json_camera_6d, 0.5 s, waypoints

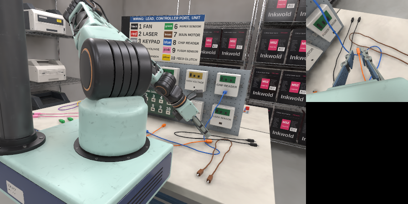R 216 124 831, 62 68 40, 25 32 -91, 26. Base. Camera 369, 7 -97 -24
{"arm": {"position": [0.216, 0.124, 0.831], "rotation": [0.748, -0.663, -0.030, 0.247, 0.320, -0.914], "gripper": 0.026}, "base": [0.000, 0.000, 0.000]}

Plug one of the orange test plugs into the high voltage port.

{"arm": {"position": [0.227, 0.153, 0.845], "rotation": [0.729, -0.684, 0.015, 0.252, 0.249, -0.935], "gripper": 0.026}, "base": [0.000, 0.000, 0.000]}
